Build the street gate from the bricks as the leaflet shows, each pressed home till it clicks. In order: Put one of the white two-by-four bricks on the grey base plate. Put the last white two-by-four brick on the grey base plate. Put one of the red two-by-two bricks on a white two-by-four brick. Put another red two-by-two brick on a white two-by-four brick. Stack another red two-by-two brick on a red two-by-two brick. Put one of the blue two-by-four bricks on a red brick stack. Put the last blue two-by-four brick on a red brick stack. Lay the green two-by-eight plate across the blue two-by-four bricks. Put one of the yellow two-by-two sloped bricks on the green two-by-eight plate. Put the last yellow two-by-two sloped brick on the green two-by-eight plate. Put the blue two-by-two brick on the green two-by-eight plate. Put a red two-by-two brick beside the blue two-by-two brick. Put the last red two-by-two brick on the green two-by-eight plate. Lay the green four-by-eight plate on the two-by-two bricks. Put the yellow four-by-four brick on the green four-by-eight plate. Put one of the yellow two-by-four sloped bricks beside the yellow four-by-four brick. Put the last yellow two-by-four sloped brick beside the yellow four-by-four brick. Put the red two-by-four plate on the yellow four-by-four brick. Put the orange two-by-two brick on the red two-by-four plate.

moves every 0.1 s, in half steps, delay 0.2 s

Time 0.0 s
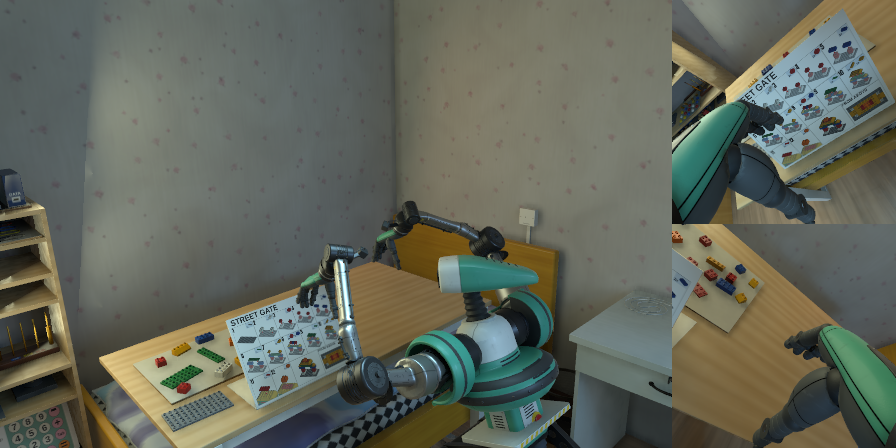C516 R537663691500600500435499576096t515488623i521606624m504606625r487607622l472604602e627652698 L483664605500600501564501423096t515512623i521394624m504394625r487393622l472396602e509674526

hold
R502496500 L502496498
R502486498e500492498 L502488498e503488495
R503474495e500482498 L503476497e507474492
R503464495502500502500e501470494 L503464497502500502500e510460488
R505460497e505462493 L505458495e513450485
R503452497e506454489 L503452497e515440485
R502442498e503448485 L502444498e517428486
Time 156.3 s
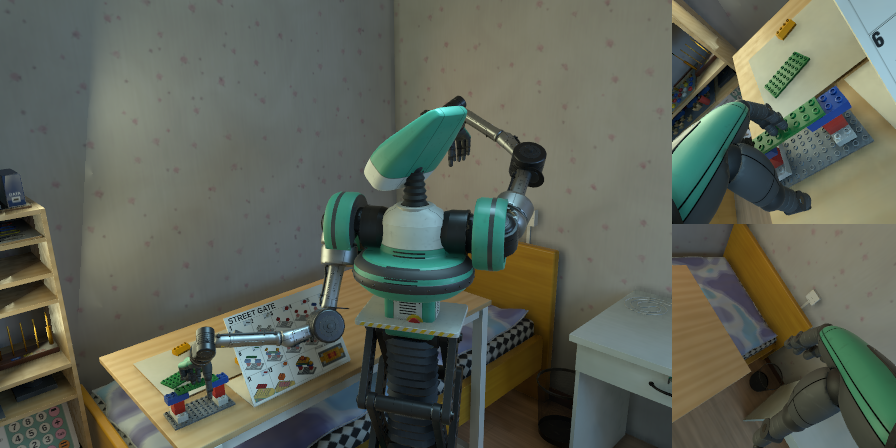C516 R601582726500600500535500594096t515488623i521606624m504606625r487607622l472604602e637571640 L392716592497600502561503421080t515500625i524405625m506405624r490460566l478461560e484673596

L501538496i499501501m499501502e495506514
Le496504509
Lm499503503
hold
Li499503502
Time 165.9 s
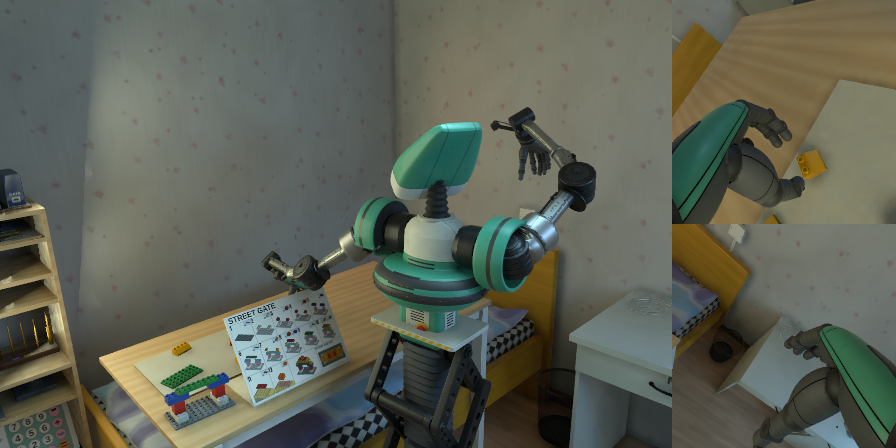C516 R660592701500600500569500572096t515488623i521606624m504606625r487607622l472604602e661582608 L456724741500600500401500484044t515483625i523424626m506424625r490460566l479461560e473662672

L502552499
L502548500
L500538500
L500524500
hold
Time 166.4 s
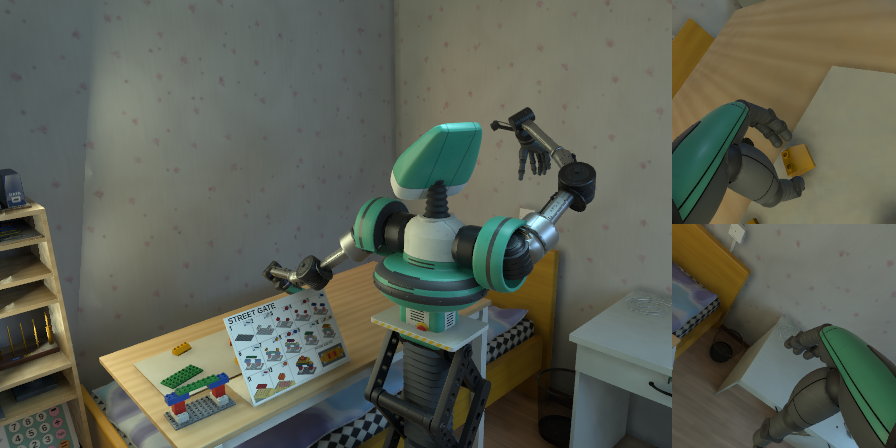C516 R660592701500600500569500572096t515488623i521606624m504606625r487607622l472604602e661582608 L456735741500600500401500484044t515483625i523424626m506424625r490460566l479461560e476664676

hold
hold
Lt500494500i500507500m500505501
L500500500t500488500i500512500m500511501
Lt500495499i500503499m500502499
Lt501485496i500507498m500507497r500500498l500500498
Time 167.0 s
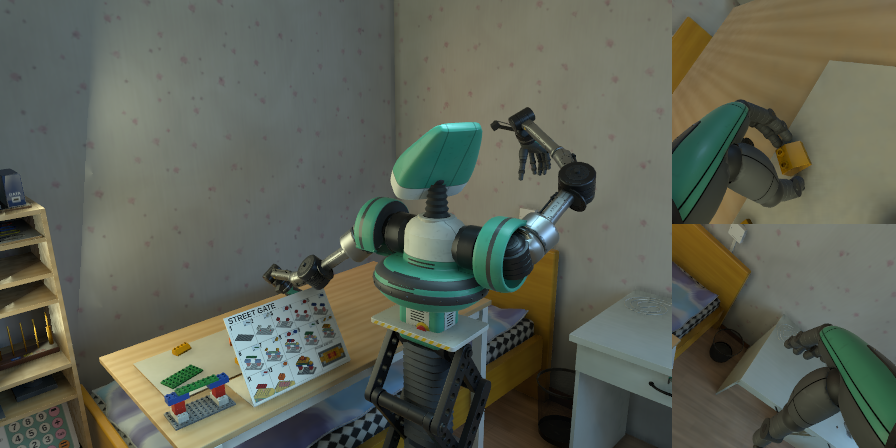C516 R660592701500600500569500572096t515488623i521606624m504606625r487607622l472604602e661582608 L456736741500600500401500484033t515477625i523430626m506429626r490460566l479461560e476664676

Lt502475492i499512496m499511495r500500497l501500497
Lt503470490i498517496m499515495
Lr500500497l501499497
Lr500500497
Ll500500498
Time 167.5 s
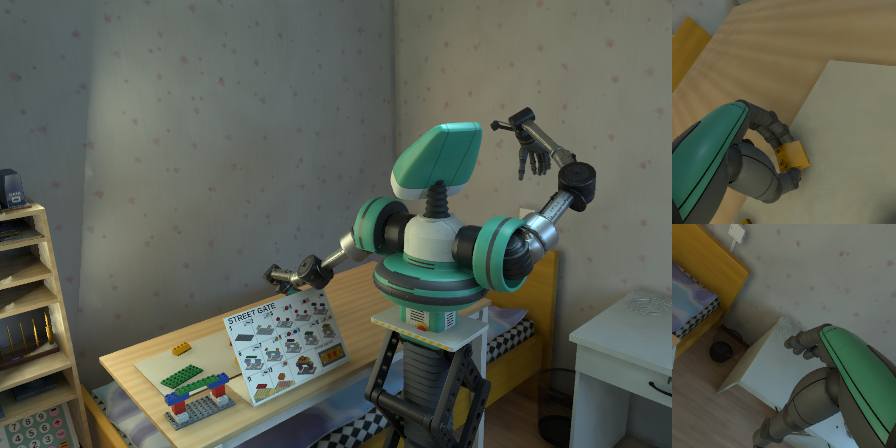C516 R660592701500600500569500572096t515488623i521606624m504606625r487607622l472604602e661582608 L456736741500600500401500484026t515473624i523432625m506432624r490460563l479461557e476664676

Lr500500497l500500498
hold
L500498500t502473490i499514495m500512495r500499497l500499498
L500490500
L500480500
